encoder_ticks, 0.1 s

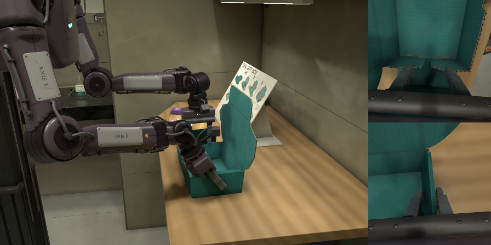R joints 9 19 -48 85 15 -53 36, 519 -92 39, 59 -2 -81, 3 -100 4, 25. L joints 13 -3 -2 79 -51 -93 -35, 491 134 83, 1 0 -100, -100 -2 -1, 63. Torso joints 933. Base. Camera 318 -960 556, 10 93 -34, 99 -12 -3
2149,2265,1497,3012,2221,1447,2452,25,2198,2016,2024,2948,1463,994,1651,63,933,0,0,2048

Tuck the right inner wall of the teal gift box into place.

2150,2269,1494,3011,2227,1451,2451,24,2199,2023,2017,2937,1467,1003,1654,64,932,0,0,2048
